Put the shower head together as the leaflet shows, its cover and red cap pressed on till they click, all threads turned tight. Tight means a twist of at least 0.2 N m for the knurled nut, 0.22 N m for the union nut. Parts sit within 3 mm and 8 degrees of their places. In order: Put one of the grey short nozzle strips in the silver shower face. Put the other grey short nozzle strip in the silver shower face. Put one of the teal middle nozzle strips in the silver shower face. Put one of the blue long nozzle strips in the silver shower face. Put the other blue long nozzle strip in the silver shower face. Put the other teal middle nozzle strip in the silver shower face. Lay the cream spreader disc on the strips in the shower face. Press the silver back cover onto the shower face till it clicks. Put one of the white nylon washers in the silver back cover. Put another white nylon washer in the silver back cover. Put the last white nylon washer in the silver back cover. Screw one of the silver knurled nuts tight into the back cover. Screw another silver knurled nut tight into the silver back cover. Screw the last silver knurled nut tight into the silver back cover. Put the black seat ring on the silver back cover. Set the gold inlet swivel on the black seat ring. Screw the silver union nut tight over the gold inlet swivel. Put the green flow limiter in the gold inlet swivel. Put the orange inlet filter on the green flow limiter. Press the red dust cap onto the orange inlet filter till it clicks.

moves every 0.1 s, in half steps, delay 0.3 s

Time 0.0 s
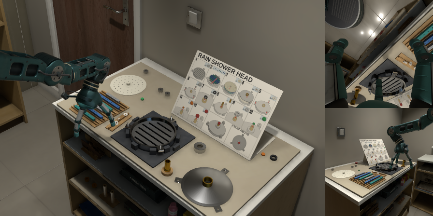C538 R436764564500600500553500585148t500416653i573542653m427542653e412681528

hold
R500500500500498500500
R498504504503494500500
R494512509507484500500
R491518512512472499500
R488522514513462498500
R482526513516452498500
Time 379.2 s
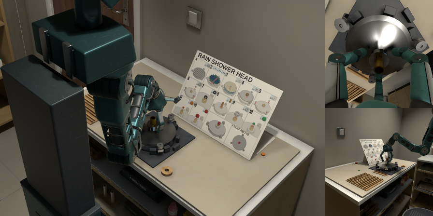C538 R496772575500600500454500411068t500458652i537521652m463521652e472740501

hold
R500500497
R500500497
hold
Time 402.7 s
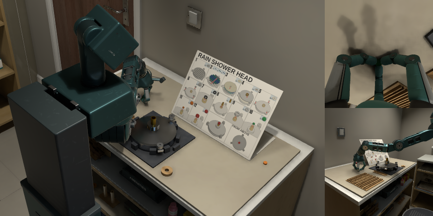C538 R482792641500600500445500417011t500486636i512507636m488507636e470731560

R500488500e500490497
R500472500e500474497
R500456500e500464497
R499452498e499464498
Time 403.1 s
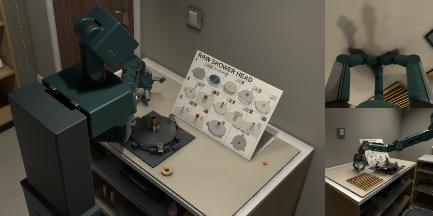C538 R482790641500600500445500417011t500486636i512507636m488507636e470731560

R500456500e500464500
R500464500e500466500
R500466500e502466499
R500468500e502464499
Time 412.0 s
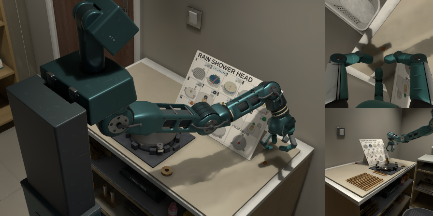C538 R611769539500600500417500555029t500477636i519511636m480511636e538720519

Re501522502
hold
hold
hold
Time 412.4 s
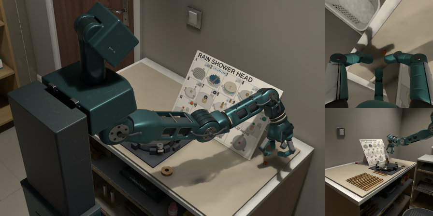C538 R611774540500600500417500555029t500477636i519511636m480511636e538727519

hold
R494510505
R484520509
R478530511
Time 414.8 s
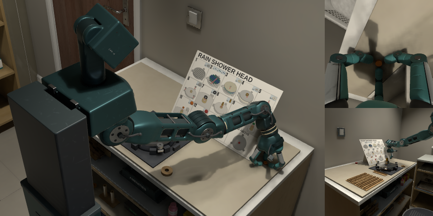C538 R606792542500600500425500566028t500477636i519511636m480511636e536729521

hold
Rt500504500i496497500m504497500
Rt500504500i496498500m504498500
Ri496498500m504498500
Rt500504500i496498500m504498500
Rt500504500i496498500m504498500
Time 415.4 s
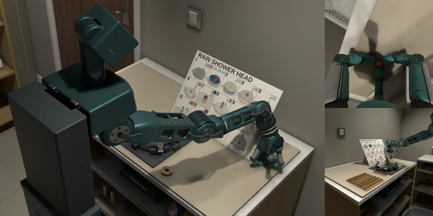C538 R606792542500600500425500566019t500483636i515509636m484509636e536729521

Rt500504500i496498500m504498500
Rt500500499i498499499m502499499
Rt500501498i497498497m503498497
hold
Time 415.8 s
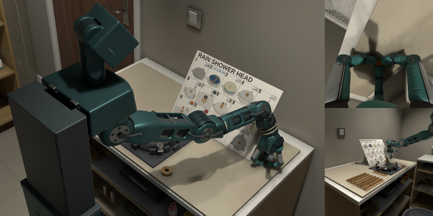C538 R606792542500600500425500566011t500487637i512507637m488507637e536729521

hold
hold
R500484500
R500462500
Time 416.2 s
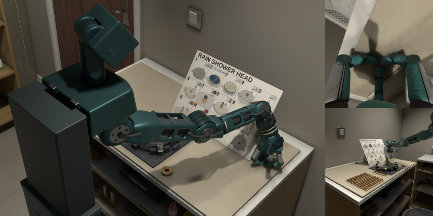C538 R606792542500600500425500566011t500486636i512507636m488507636e536729521

R501436502
R500416500
R500400500
R498396501
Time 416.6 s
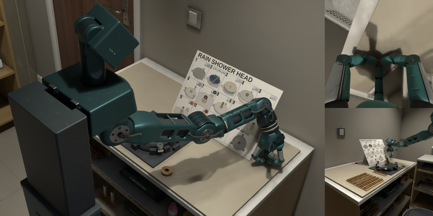C538 R606784542500600500425500566011t500486636i512507636m488507636e536730521

R489396506500496500500
R477402512500492500500
R451424524500482497500
R426450538502474496500
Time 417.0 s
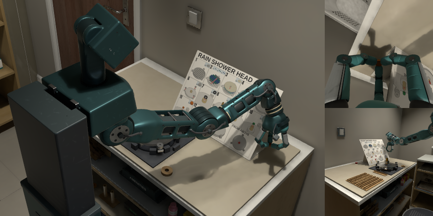C538 R605762543501600500424500565011t500486636i512507636m488507636e537724522

R411478544502470496500
R406494548502468493500
R404502549504466492500
R404504549504466492500
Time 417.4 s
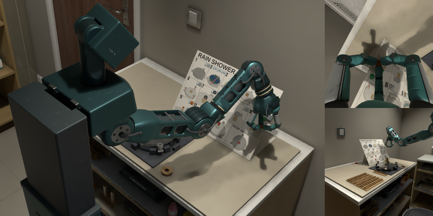C538 R589749551505600503412503548011t500486636i512507636m488507636e531732527

R406508548504466495500
R409516545500468497500
R429542535498476501500
R450568527498482504500
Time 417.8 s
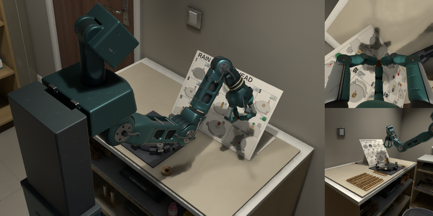C538 R570750561509599507404507527011t500486636i512507636m488507636e517744532

R476582515494490509500
R494584505490498513500
R501568502490500510500
R503546500493500508500
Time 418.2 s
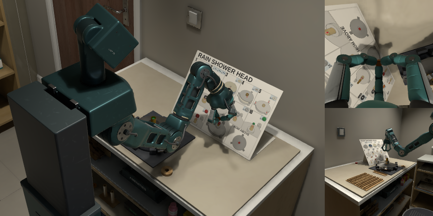C538 R559763567506600505401505513011t500486636i512507636m488507636e508753531

R500522500
hold
hold
hold
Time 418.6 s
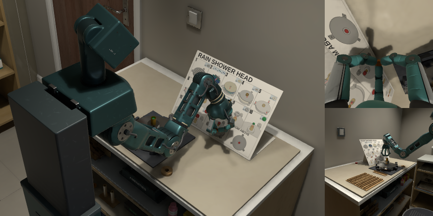C538 R559774567500600500401500513011t500486636i512507636m488507636e507755529

B499500500
B491500500
B477500500
B462500500
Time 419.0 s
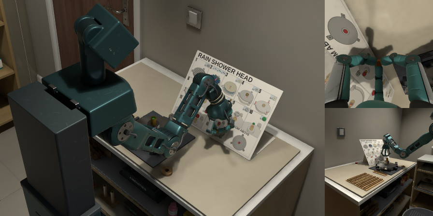C538 R559774567500600500401500513011t500486636i512507636m488507636e507755529

B451500500
B446500500
B448500500
B455500500
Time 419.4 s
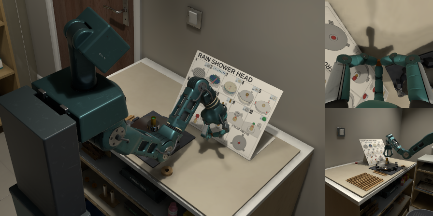C538 R549774557500600500401500513011t500486636i512507636m488507636e497755518

B467500500
B483500500
hold
hold
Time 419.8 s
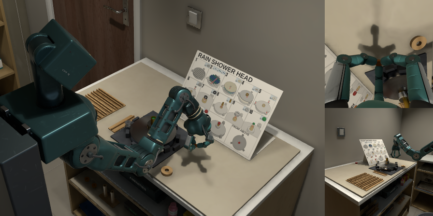C538 R534773541500600500401500513011t500486636i512507636m488507636e483755504

hold
hold
hold
hold
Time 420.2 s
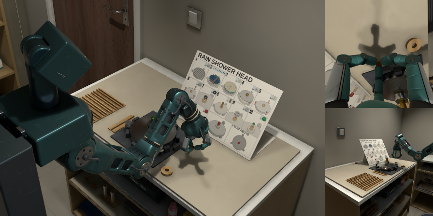C538 R534774542500600500401500513011t500486636i512507636m488507636e482755503

hold
R500500503
R485494514500494500500
R468486527500486500500
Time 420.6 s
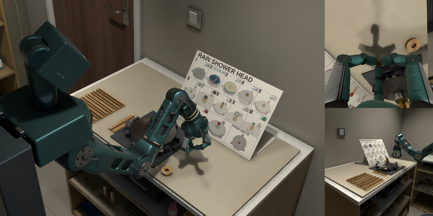C538 R534774541500600500401500513011t500486636i512507636m488507636e482755503

R448478544500478500500
R434472559500470500500
R426468568500466500500
R421468569500466500500
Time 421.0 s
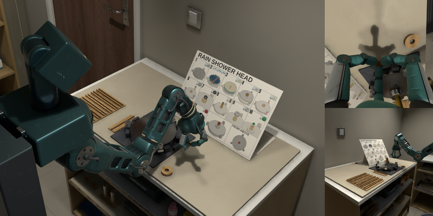C538 R528771547500600500400500503011t500486636i512507636m488507636e479755506

R420466570501466502500
R421466569501464502500
R426472565500466500500
R434482559500470500500
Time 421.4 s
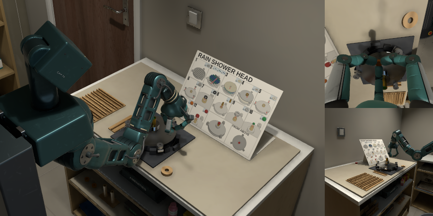C538 R511764562500600500403500477011t500486636i512507636m488507636e472751515

R456502541501480502500
R479520518501492502500
R494518505
hold
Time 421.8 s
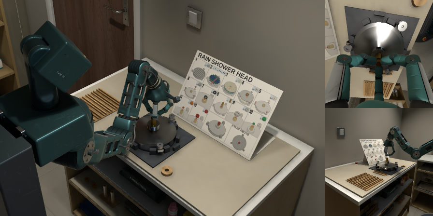C538 R497760575500600500410500457011t500486636i512507636m488507636e465747521

hold
hold
R500504497500498500500
R500510497
R500508497
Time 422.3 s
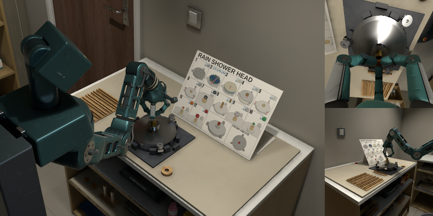C538 R496763575500600500410500456011t500486636i512507636m488507636e464748520

R500504500
R500504500
R500506500
R500504500
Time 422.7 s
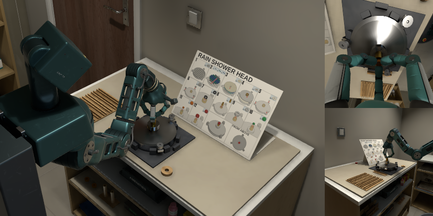C538 R496764575500600500411500455011t500486636i512507636m488507636e464749519

hold
hold
Rt500501500i498498499m502498499
Rt500501500i499499500m501499500
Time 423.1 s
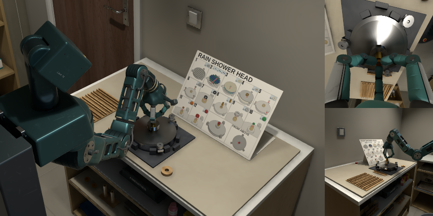C538 R496765575500600500411500455011t500486636i512507636m488507636e464749519

Rt500499500i501500500m499500500
Ri501501500m499501500
Rt500498499i502501499m498501499
Rt500497500i502501500m498501500
Rt500495500i504502500m496502500
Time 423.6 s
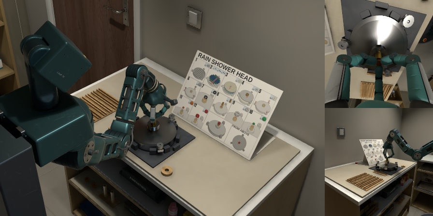C538 R496765575500600500411500455012t500486636i512507636m487507636e464749519

hold
Ri503502500
hold
hold
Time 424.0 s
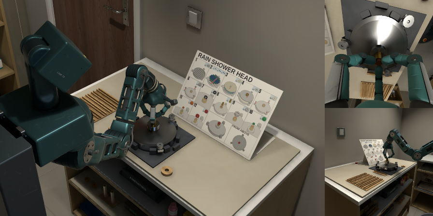C538 R496765575500600500411500455019t500482636i515509636m484509636e464749519

hold
R500490500
R500482500
R500486500
hold
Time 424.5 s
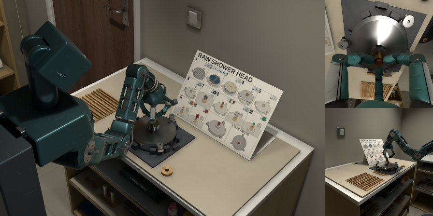C538 R496764575500600500411500455023t500480636i517510636m483510636e464749519

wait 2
Rt500505500i496498500m504498500
hold
Ri496498500m504498500
Rt500504500i496498500m504498500
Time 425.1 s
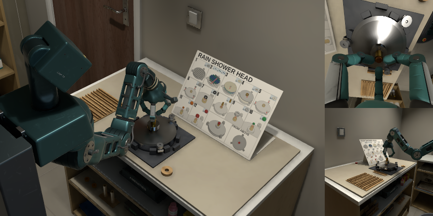C538 R496763575500600500411500455023t500480636i517510636m483510636e464748520

Rt500503501i496498500m504498500
Rt500503501i496498500m504498500
Rt500504500i496498500m504498500
Rt500505500i496498500m504498500
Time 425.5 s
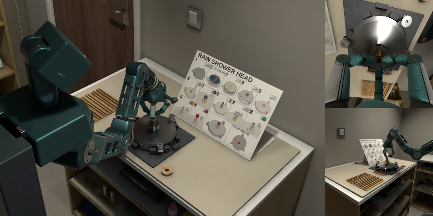C538 R496763575500600500411500455012t500486636i513507636m488507636e464748520

Rt500505500i496498500m504498500
Rt500505500i496498500m504497500
R500502500t500502498i497498497m504498497
R500508500t500503498i496498497m504498497
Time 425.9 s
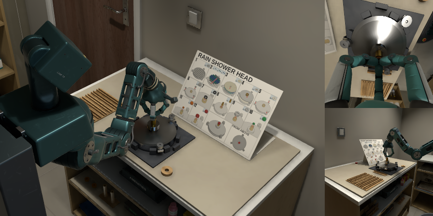C538 R496763575500600500411500455002t500491636i508505636m492505637e464748520

R502512499
R502514499m504497497
R500518500t500507495i491495493m510494493
R500522500t500517486i479488480m521488479
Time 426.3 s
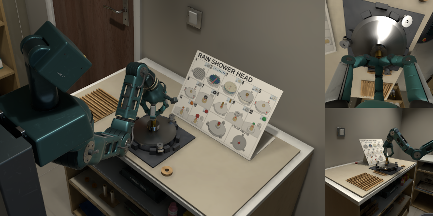C538 R496764575500600500411500455000t500492637i507504636m493504637e464749519

R500518500t500524477i471484465m529483464
R500514500t500524476i471483463m529483462
hold
hold
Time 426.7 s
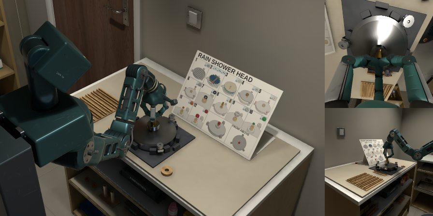C538 R496765575500600501411500455000t500494635i506504635m494503635e464750519

R500498500
R504484499
R520478497499502496500i471483462m529483462
R541482494500502493500
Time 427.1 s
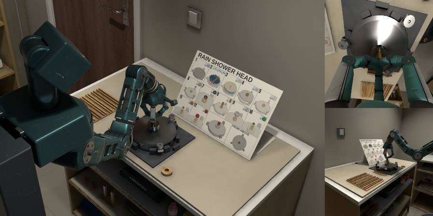C538 R496765575500600501411500455000t500494635i506503635m494503635e464749519

R568490491498502491500
R592496489500504490500t500524476
R604498489500504487500
R604496489499504486500
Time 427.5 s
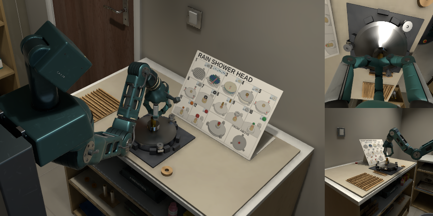C538 R502762574503600500410503456000t500494635i506503636m494503636e468747520

R599496489499504486500t500521479i473485467m527485467
R590498490500502487500t500518483i476486473m524486473
R570498493502502489500t500514486i480489479m520489478
R545500494t500511490i484491484m516491484
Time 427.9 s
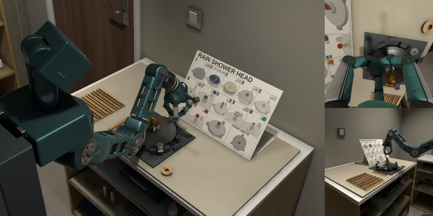C538 R528761571513599498409511459000t500495636i506503636m494503636e477743518

R522498496t500507493i489494489m511494489
R506498498500500497500t500503496i494497494m506497494
Rt500499499i500500499m500500499
Rt500498500
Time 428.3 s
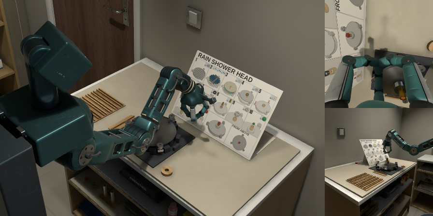C538 R539761570518598498410516460000t500494636i506503636m494503636e482741516

Rm500500499
Rt500500499
B500500502
Rt500500501i500500502m500500501 B500500508
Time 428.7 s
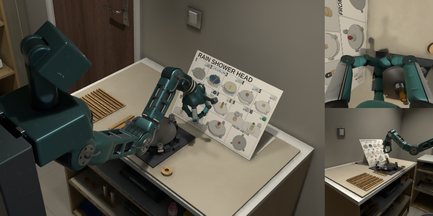C538 R539761570519598499410517460000t500491636i507504635m493504636e482742516

B500500516
B500500525
R497500502t500502500i499499500m501499500 B500500533
Rt500508493i489494489m511494490 B500500541
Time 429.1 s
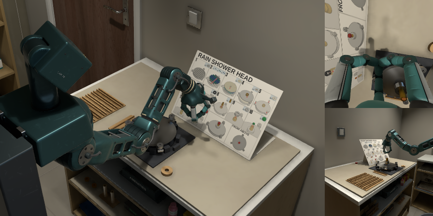C538 R536761572519598499411517458002t500491636i508504637m492505636e480742518

Rt500517484i478487474m522488475 B500500548
R498500501t500520480i475485468m524486469 B500500555
Rt500515486i479488477m520488478 B500500561
Rt500511490i483490483m516491484 B500500566
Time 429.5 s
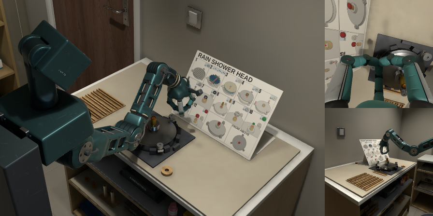C538 R519761584519598501416517448000t500493634i506504635m494504634e470742523

Rt500507493i487493488m512493489 B500500570
R498500501t500503496i492495493m507496493 B500500574
Rt500499498i497498497m502499497 B500500578
Rt500496501i501501501m498501501 B500500580
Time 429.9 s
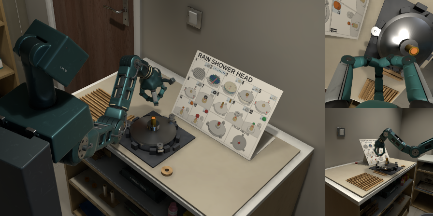C538 R489761599518598505429517432000t500493634i506503635m494504634e453742530

B500500581
B500500582
Rt500505497i495497495m505497496 B500500582
Rt500515488i483490481m517490482 B500500581
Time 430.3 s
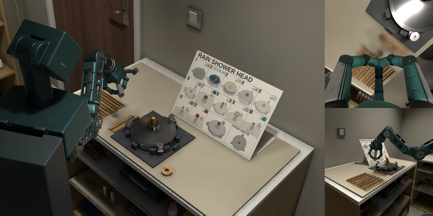C538 R449761609517598509447517417002t500490635i507504635m492505635e431742533

Rt500522480i475486467m525486468 B500500578
Rt500518484i478487473m522487474 B500500575
Rt500514488i481489479m519489480 B500500571
Rt500510491i485491484m515491485 B500500566
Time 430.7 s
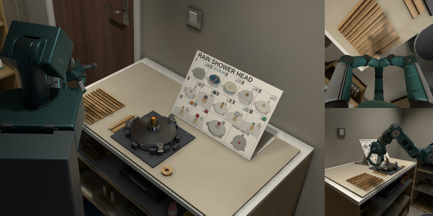C538 R407761609514598513469517406000t500493633i506504633m493504633e408742531

Rt500507494i489494489m511494490 B500500561
Rt500503497i494496494m506496495 B500500554
R503500500t500499500i498499499m501499499 B500500548
Rt500496502i503502502m497502502 B500500541
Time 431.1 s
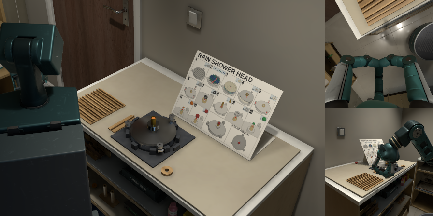C538 R373761601511598516489517402000t500493633i506504633m493504633e391742525

B500500533
Ri502501501 B500500525
R503500500t500509493i488493489m512493490 B500500517
R504500502t500519484i477487474m523487475 B500500509
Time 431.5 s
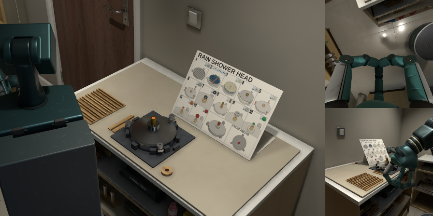C538 R352761592509598517502517401004t500490635i509505635m491505634e380742519

Rt500522479i473485466m527484466 B504500502
Rt500518485i477487474m523487474 B513500499
Rt500514488i480488479m520489479 B525500498
R496504505t500511491i484491484m516491484 B537500499
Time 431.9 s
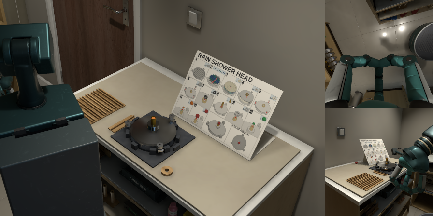C538 R349761590508598517505517402000t500493633i506504633m494504633e378742518

Rt500507494i488493489m512493489 B547500499
Rt500504496i492495493m507496493 B555500499
Rt500500499i497498498m503499498 B560500499
Rt500496502i502501502m497502502 B563500499
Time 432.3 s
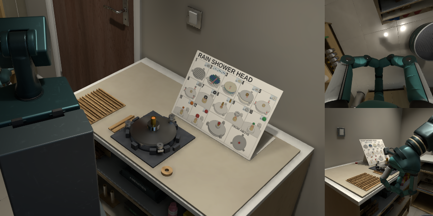C538 R343761604508598517505517402000t500493633i506504633m494504633e371742532

B563500499
Rm498501501 B560500499
Rt500505496i493496494m507496494 B554500499
Rt500516488i481489481m520489481 B547500499
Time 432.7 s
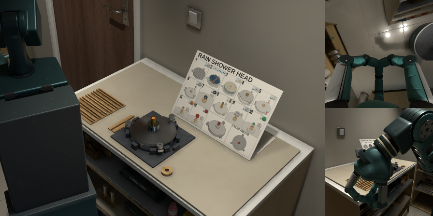C538 R331761630508598517504517402002t500490635i508504635m492505635e360742557

Rt500522479i474485466m527485466 B538500499
Rt500519482i476486470m525486470 B527500499
Rt500515486i478488476m521488476 B514500500
Rt500512489i482489481m518490481 B504500498
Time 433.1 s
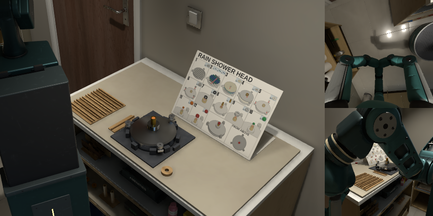C538 R322761649508598517504516401000t500493633i506504633m494504633e351742576

Rt500509492i486492486m514492486 B500500492
Rt500505495i490494491m510494491 B501500482
Rt500502498i495497496m505497496 B503500472
R502504506t500498501i499500500m500500499 B504500463
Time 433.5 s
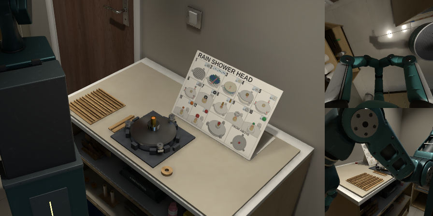C538 R323761653509598517503517401000t500493633i506504633m494504633e350742580

Rt500496502i502501502m497501502 B505499455
B506499447
Rm499501501 B507499440
R501500502t500509493i488493489m512493489 B507499435
